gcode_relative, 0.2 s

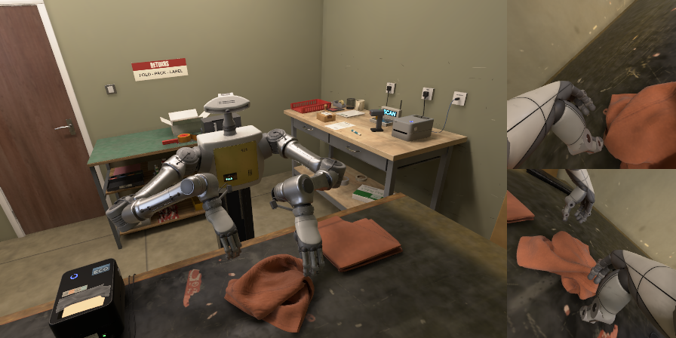R 599 -189 130, 0 0 -100, 98 18 0, 55, tips 13 15 134, 25 86 135, 6 86 135, -11 87 131. L 774 -1 133, 0 0 -100, -98 21 0, 54, tips 13 -15 134, 25 -86 135, 6 -86 135, -11 -87 131. Base. Camera 1349 -339 768, -86 29 -42, 36 93 -8

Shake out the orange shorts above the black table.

T2 G91 G1 X0.6 Y-6.1 Z-12.4 A0.4 B-0.2 C4.8 S53.1
T2 M100 (index) 0.0 1.1 0.0
